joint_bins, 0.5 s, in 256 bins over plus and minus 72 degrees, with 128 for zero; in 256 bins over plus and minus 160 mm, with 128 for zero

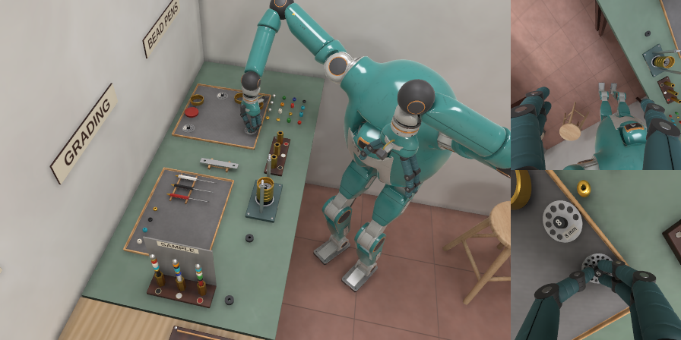R joints 62 118 -78 127 91 -50 -62, 290 -465 22, 0 -1 -100, 1 100 -1, 4, tips 0 -11 144, 12 11 145, -12 11 145. L joints 143 72 -80 87 -56 115 -36, 431 218 444, 0 0 -100, 0 -100 0, 126, tips 0 75 145, 12 -74 147, -12 -74 147. Torso joints 435. Base. Camera 1127 515 1222, -44 -49 -75, -76 65 2

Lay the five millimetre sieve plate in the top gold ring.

140 127 148 132 142 102 136 0 128 128 128 128 128 128 128 128 128 128 128 128 128 128 128 128 255 128 128 128 128 128 128 128 128 128 128 128 128 128
